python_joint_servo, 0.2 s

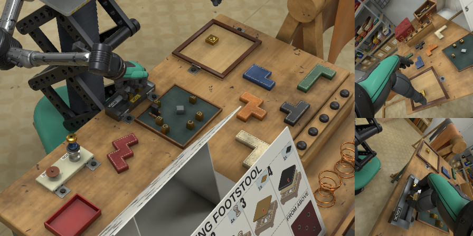R joints 29 59 -10 99 97 -92 -65, 446 -313 43, 2 0 -100, 10 100 1, 6, tips 16 31 124, 16 59 126, 7 45 63, -10 42 56, -22 42 51. L joints 108 17 -77 99 65 -98 77, 495 -47 240, 0 0 -100, -100 0 0, 96, tips 15 12 123, 21 -106 124, 4 -106 125, -13 -107 122, -28 -104 102. Torso joints 232. Camera 1206 -1244 1175, -38 59 -72, 83 56 2
right.servo_j([0.502, 1.030, -0.170, 1.736, 1.698, -1.599, -1.139])
right.gripper.move(0.006)
right.move_thumb(0.016, 0.031, 0.124)
right.move_index(0.016, 0.059, 0.126)
right.move_middle(0.007, 0.045, 0.063)
right.move_ring(-0.010, 0.042, 0.056)
right.move_little(-0.022, 0.042, 0.051)
left.servo_j([1.885, 0.299, -1.336, 1.727, 1.138, -1.716, 1.343])
left.gripper.move(0.096)
left.move_thumb(0.015, 0.012, 0.123)
left.move_index(0.021, -0.106, 0.124)
left.move_middle(0.004, -0.106, 0.125)
left.move_ring(-0.013, -0.107, 0.122)
left.move_little(-0.028, -0.104, 0.102)
torso.move(0.232)

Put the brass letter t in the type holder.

right.servo_j([0.507, 1.030, -0.170, 1.735, 1.699, -1.602, -1.136])
right.gripper.move(0.009)
right.move_thumb(0.016, 0.030, 0.124)
right.move_index(0.016, 0.062, 0.126)
right.move_middle(0.007, 0.044, 0.063)
